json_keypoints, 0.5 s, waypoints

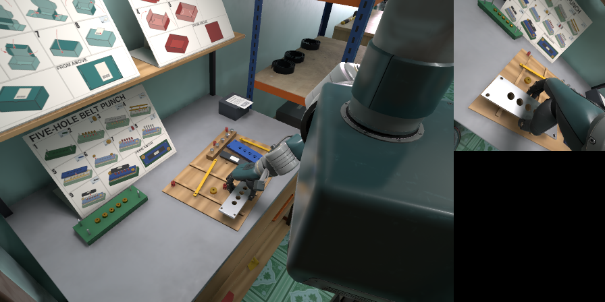R 242 -303 53, 0 0 -100, 97 -24 0, 52, tips 15 14 124, 24 81 125, 6 81 125, -10 41 57, -22 41 52. Base. Camera 141 264 736, 20 -73 -66, -96 -29 3
{"arm": {"points": [242.0, -303.6, 172.7, 206.9, -294.8, 52.8, 276.7, -312.1, 52.7], "thumb": [15.5, 13.7, 124.3], "index": [23.9, 80.5, 125.3], "middle": [6.2, 80.6, 125.1], "ring": [-9.7, 41.1, 57.0], "little": [-21.6, 40.9, 52.0]}, "base": [0.0, 0.0, 0.000]}

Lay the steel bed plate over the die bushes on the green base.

{"arm": {"points": [310.9, -254.8, 202.1, 283.3, -247.3, 82.1, 338.5, -261.1, 82.0], "thumb": [18.1, 47.3, 115.4], "index": [22.6, 63.9, 122.5], "middle": [5.6, 63.0, 120.3], "ring": [-10.6, 42.7, 55.5], "little": [-21.2, 40.9, 52.0]}, "base": [-0.4, -0.5, -0.001]}
